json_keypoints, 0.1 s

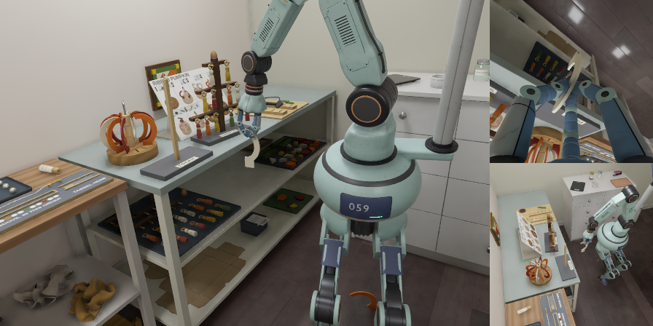R -131 -393 869, -6 -17 -98, 98 -20 -3, 1, tips 0 -11 146, 5 3 146, -7 3 146. Base. Camera 1022 -37 1283, -87 -29 -40, -29 96 -7
{"arm": {"points": [-123.3, -373.3, 987.5, -140.9, -391.4, 869.7, -120.3, -395.5, 869.1], "thumb": [0.0, -11.5, 146.0], "index": [5.1, 3.4, 146.0], "middle": [-7.2, 3.3, 145.9]}, "base": [0.0, 0.0, 0.000]}

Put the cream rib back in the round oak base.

{"arm": {"points": [-123.3, -373.4, 1008.5, -143.8, -390.8, 890.8, -117.3, -396.1, 890.1], "thumb": [0.0, 9.4, 133.1], "index": [-6.0, -13.6, 134.8], "middle": [1.9, -10.6, 137.7]}, "base": [-0.2, -0.2, 0.000]}
